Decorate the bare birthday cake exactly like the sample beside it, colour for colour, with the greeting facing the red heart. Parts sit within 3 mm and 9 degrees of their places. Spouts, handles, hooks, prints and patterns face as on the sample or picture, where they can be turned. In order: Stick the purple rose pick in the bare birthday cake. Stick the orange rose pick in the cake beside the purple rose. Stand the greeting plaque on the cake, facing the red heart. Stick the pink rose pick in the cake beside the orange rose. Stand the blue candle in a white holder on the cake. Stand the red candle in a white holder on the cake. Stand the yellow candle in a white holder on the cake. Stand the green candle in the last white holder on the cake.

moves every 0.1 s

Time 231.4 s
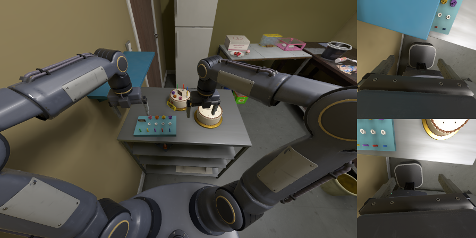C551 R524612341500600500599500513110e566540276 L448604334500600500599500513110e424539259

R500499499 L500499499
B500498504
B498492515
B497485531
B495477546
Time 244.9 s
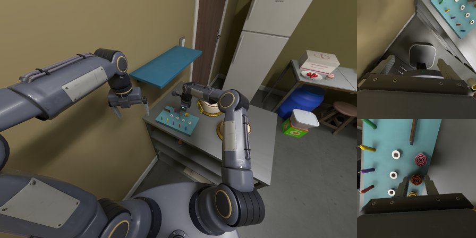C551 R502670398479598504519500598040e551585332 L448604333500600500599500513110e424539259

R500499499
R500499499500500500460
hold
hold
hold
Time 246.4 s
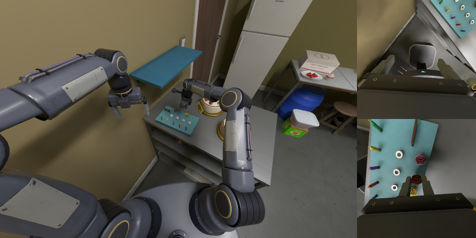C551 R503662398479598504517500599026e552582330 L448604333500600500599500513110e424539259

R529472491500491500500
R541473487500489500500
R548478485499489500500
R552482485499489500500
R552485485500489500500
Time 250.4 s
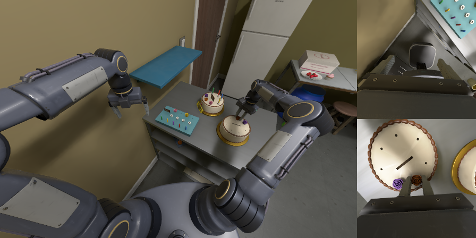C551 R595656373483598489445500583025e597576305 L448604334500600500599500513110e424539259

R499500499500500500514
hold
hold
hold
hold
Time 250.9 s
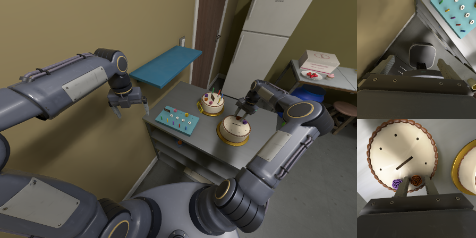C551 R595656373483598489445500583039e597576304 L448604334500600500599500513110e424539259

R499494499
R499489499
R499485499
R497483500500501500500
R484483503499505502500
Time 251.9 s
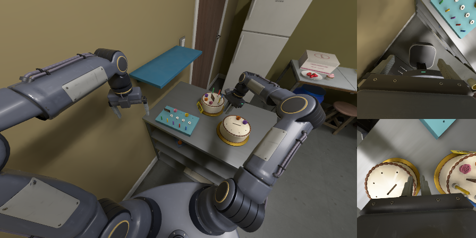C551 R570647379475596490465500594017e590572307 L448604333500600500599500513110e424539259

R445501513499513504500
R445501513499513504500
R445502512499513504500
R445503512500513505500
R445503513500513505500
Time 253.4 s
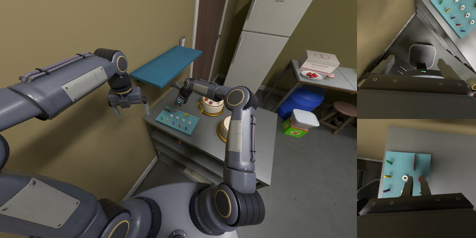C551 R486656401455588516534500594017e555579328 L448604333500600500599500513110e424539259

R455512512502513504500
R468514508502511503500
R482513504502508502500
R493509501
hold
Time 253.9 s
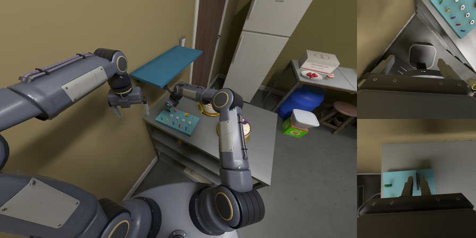C551 R474662404455586524547500589017e544583331 L448604333500600500599500513110e424539259

hold
hold
hold
R501499499
R502499499
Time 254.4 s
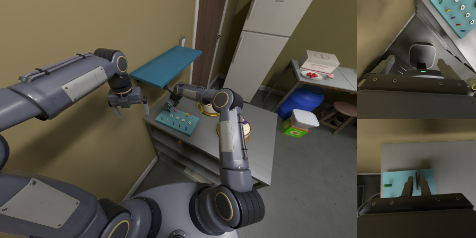C551 R475662404455586524546500589017e544583331 L448604333500600500599500513110e424539259

hold
hold
hold
R501510499500501500500
R501520499
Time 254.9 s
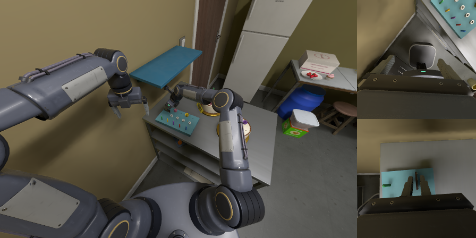C551 R475664404455586524547500588017e545583331 L448604333500600500599500513110e424539259

R501521498
R500512499500500501483
R500504499
R500501499500500500500
hold
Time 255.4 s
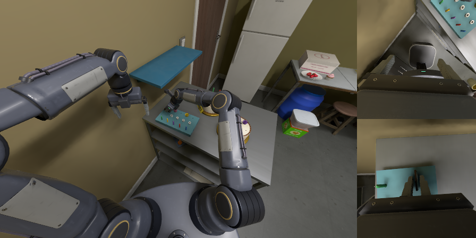C551 R475669404455586524547500588009e544586332 L448604333500600500599500513110e424539259

hold
hold
hold
R501495499
R501490499
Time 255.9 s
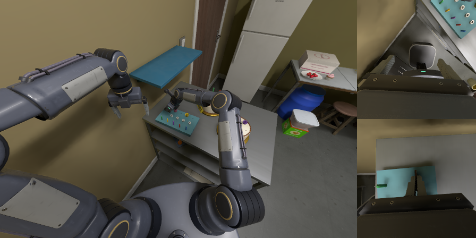C551 R475668404455586524547500588004e544586332 L448604333500600500599500513110e424539259

R500484499
R501481499500501500500
R506479498501509500500
R514479496500518500500
R527478492500527500500
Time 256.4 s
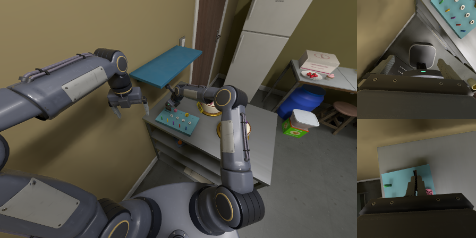C551 R479659403459586531561500579004e545577328 L448604333500600500599500513110e424539259

R539478488500533500500
R548480486500536500500
R550484485500536500500
R552487484500537499500
R554488483500538499500
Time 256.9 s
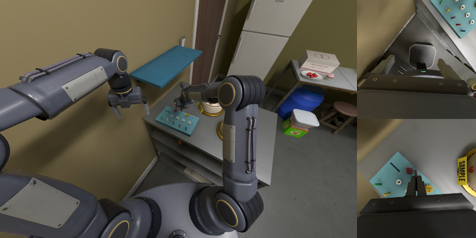C551 R503650396486586550596500527004e539556310 L448604333500600500599500513110e424539259

R554488482500538500500
R554490482500537500500
R554491481499537500500
R554492480499537499500
R554493479499538499500e480497489
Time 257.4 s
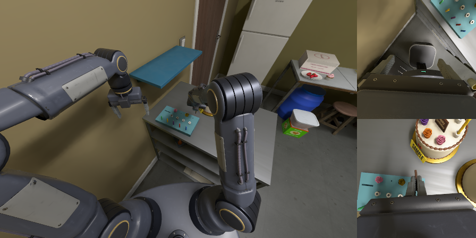C551 R531645387518586548593501463004e527548297 L448604334500600500599500513110e424539259

R553494479500537499500
R553495479500537499500
R553495478500537499500
R551495478500537500500
R551495477500537500500
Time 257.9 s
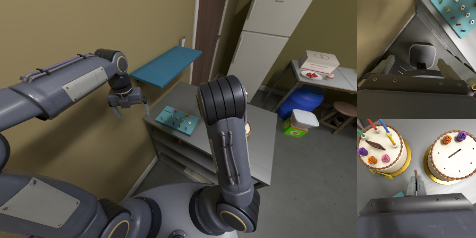C551 R558643376544586527551501414004e520549296 L448604334500600500599500513110e424539259

R552496477499537500500
R551498476499537500500
R550499476500536500500
R549500476500537499500
R545503478500536499500
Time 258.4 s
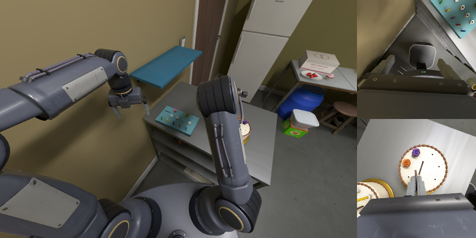C551 R583643365551586494488500401004e522555305 L448604333500600500599500513110e424539259

R537507481500533500500
R524509487500525500500
R510508494500515500500
R502505497500508500500
hold
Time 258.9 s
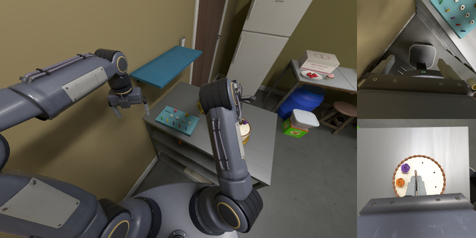C551 R591647360546586477456500410004e526562314 L448604333500600500599500513110e424539259

hold
hold
hold
hold
hold
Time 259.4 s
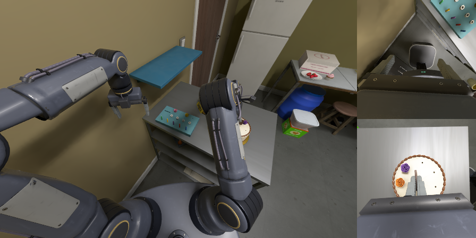C551 R591647360546586477456500410004e526562314 L448604333500600500599500513110e424539259

hold
R500503500
R500506500
R500507500
R500506499
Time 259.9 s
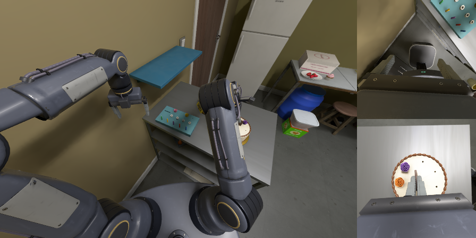C551 R591649361546586477457500410004e526563315 L448604333500600500599500513110e424539259

R500506499
R500506499
R500509499
R500511498
R500509499
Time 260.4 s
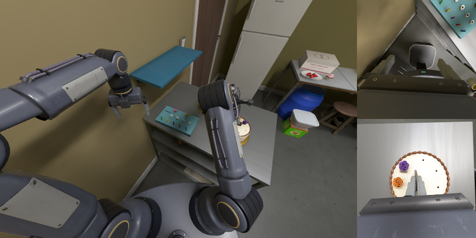C551 R591653361547586478457500410004e526565317 L448604333500600500599500513110e424539259

hold
hold
hold
hold
hold
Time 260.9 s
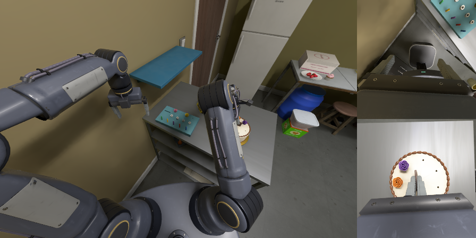C551 R591653361547586477457500410004e526565317 L448604334500600500599500513110e424539259

hold
hold
R500501498500500500514
hold
hold
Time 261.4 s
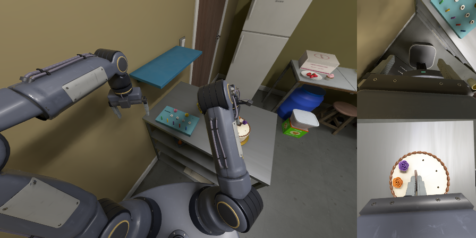C551 R591653361547586478457500410005e526565317 L448604334500600500599500513110e424539259

hold
R501500499
hold
R500498499
R500494499
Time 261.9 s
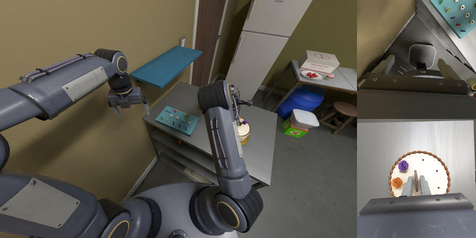C551 R591654361547586477456500410018e526565317 L448604333500600500599500513110e424539259

R500488499
R500483499
R496481501501499501500
R483484506502499505500
R467488513504499509522
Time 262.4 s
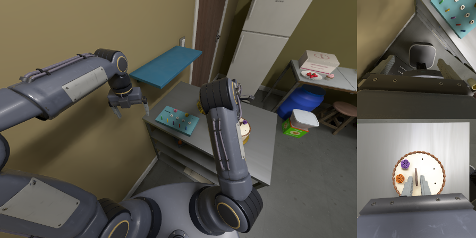C551 R587646363543588480457500410018e526561314 L448604333500600500599500513110e424539259

R454496519505499511500
R447502522506499512500
R444506524506499512500
R444508523506499513500
R445509522506499513500
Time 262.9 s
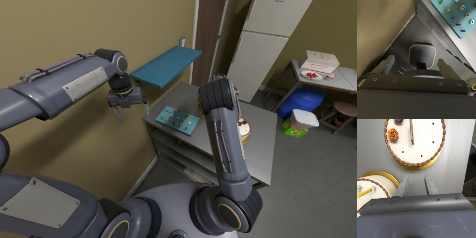C551 R560648374523597490459500409040e524560312 L448604333500600500599500513110e424539259

R445509522506499513500
R446510522506499513500
R445511523506499513500
R445510523506499513500
R445510522506499513500
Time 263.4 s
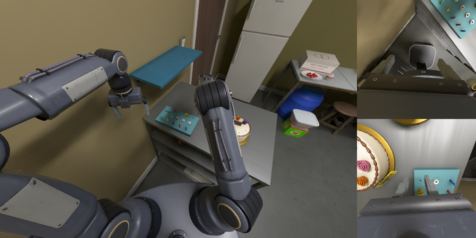C551 R531654386502600499461500408040e522563314 L448604333500600500599500513110e424539259

R445510522506498513500
R446510522505498513500
R446510523505499513500
R447510523505499513500
R448509522505499512500
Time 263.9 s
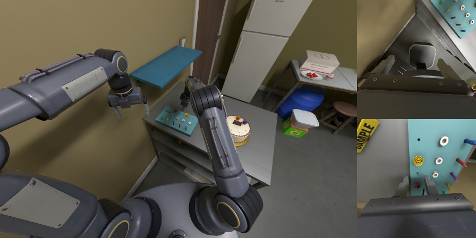C551 R504659398479598508463499407040e520571320 L448604333500600500599500513110e424539259

R453508519505499511500
R466508514504499509500
R479508509503499507500
R491505504
hold
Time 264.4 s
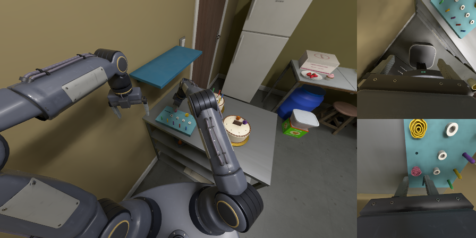C551 R491663404468594512464500407040e519579324 L448604333500600500599500513110e424539259

hold
hold
hold
hold
R501500499
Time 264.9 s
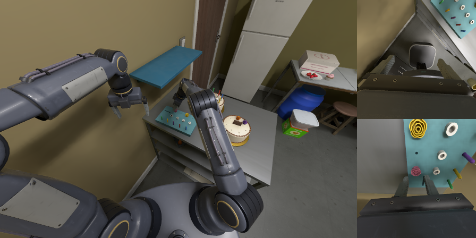C551 R491663404468594512464500407040e519578324 L448604333500600500599500513110e424539259

hold
hold
R501499499
hold
hold
